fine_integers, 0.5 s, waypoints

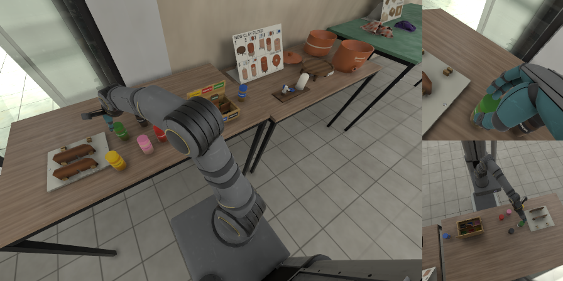R 570 247 130, 0 33 -95, 100 3 1, 34, tips 13 16 104, 17 63 105, 4 62 105. Base. Camera 4 122 595, 52 -30 -80, -50 -86 0
57010,24721,12964,-20062,-20802,-3451,3359,1299,1635,10442,1731,6260,10492,370,6247,10506,0,0,0

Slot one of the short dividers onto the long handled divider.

58499,39607,9674,-19685,-19718,-4541,3342,1315,1645,10441,1727,6223,10492,375,6169,10501,0,0,-1
